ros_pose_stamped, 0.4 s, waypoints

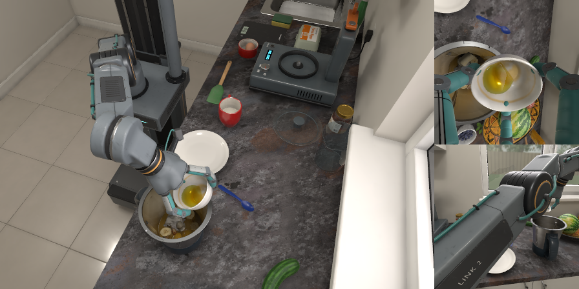R 531 491 260, -18 43 -88, 53 80 28, 83, tips 0 -51 146, 44 24 147, -41 23 146. Camera 828 656 916, -55 -19 -81, -33 94 0
pose: {position: {x: 0.5305, y: 0.4911, z: 0.2601}, orientation: {x: -0.250, y: -0.938, z: -0.189, w: 0.149}}
gripper: {position: 0.0827}
thumb: {thumb_x: 0.0000, thumb_y: -0.0507, thumb_z: 0.1464}
index: {index_x: 0.0439, index_y: 0.0238, index_z: 0.1466}
middle: {middle_x: -0.0415, middle_y: 0.0229, middle_z: 0.1463}

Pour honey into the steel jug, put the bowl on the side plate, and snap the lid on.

pose: {position: {x: 0.5363, y: 0.4894, z: 0.2602}, orientation: {x: -0.257, y: -0.934, z: -0.197, w: 0.154}}
gripper: {position: 0.0677}
thumb: {thumb_x: 0.0000, thumb_y: -0.0445, thumb_z: 0.1460}
index: {index_x: 0.0299, index_y: 0.0173, index_z: 0.1446}
middle: {middle_x: -0.0277, middle_y: 0.0162, middle_z: 0.1437}
